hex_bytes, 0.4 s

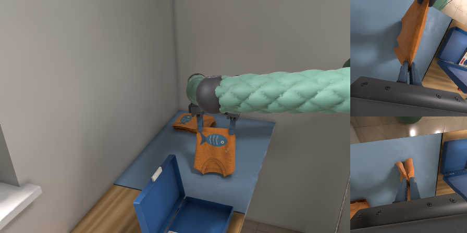R 208 776 1369, -12 99 -11, -28 -14 -95, 8. L 74 776 1408, 4 99 -15, -28 -14 -95, 7. Base. Camera 1008, -2 45 89, 100 5 0

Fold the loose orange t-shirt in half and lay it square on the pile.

7DA7F37DA8008087D0ED27DE8137E67F68037DEEEC800800800
